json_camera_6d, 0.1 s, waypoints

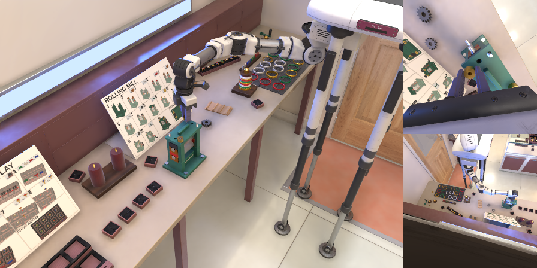R -62 -72 1445, 1 75 66, 49 57 -66, 23. Base. Camera 1110, 0 -75 -66
{"arm": {"position": [-0.062, -0.072, 1.445], "rotation": [0.872, -0.329, 0.362, 0.488, 0.569, -0.662], "gripper": 0.023}, "base": [0.000, 0.000, 0.000]}

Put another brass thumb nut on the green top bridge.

{"arm": {"position": [-0.061, -0.069, 1.448], "rotation": [0.990, 0.080, -0.115, -0.139, 0.653, -0.744], "gripper": 0.020}, "base": [0.000, 0.000, 0.000]}
